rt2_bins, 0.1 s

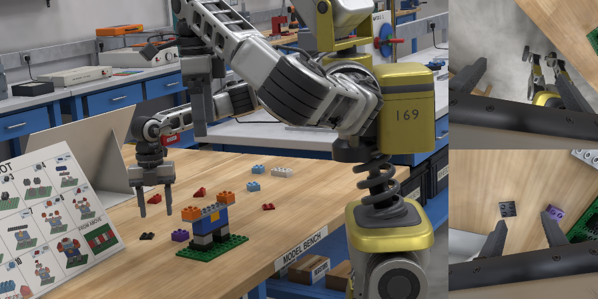R 514 -189 70, -1 0 -100, -100 -6 1, 54. L 311 290 380, 0 0 -100, 0 -100 0, 110. Base. Camera 144 1558 628, 10 -97 -23, -99 -9 -8

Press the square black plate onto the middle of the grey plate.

0 133 127 124 128 127 122 129 128 128 128 128 128 128 0 128 128 128
